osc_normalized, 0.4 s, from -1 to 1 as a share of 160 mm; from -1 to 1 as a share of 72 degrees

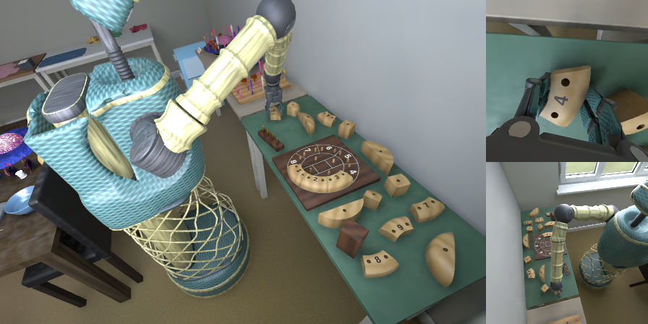R 638 231 27, 0 0 -100, 98 -22 0, 59. Base. Camera 197 -810 803, 14 69 -71, 93 -33 -15

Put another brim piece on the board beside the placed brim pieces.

[0.027, -0.188, 0.400, 0.001, -0.003, -0.025, 0.10, 0.000, 0.000, 0.000]
